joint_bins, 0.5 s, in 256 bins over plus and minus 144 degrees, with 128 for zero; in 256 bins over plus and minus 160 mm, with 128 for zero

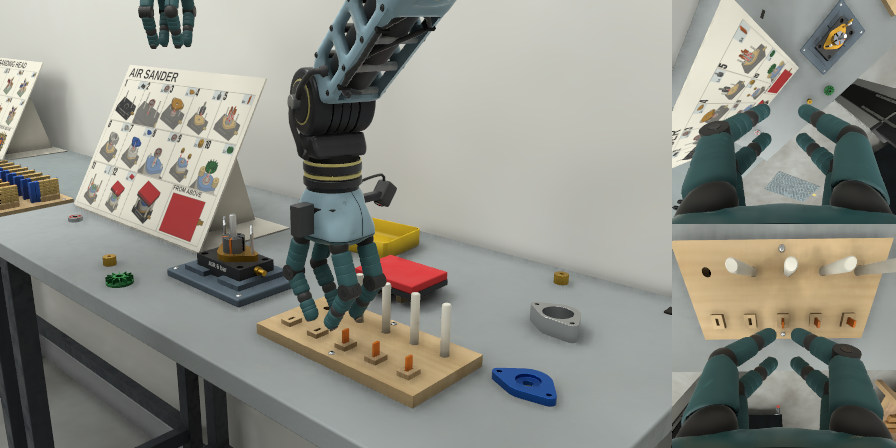R joints 68 73 -124 126 -135 54 -19, 256 -279 948, 0 0 -100, 1 -100 0, 14, tips 19 -15 131, 19 15 131, -19 15 131, -19 -15 131. L joints 103 60 -101 129 -85 86 -72, 373 190 1212, 0 0 -100, -76 -65 0, 28, tips 18 22 131, 19 -22 131, -19 -22 131, -19 22 131. Torso joints 932. Base. Camera -238 -785 1258, 67 68 -29, 71 -70 -1

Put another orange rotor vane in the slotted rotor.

129 128 127 128 128 128 128 33 128 128 128 128 128 128 128 128 128 128 128 128 128 128 128 128 128 128 128 65 128 128 128 128 128 128 128 128 128 128 128 128 128 128 128 128
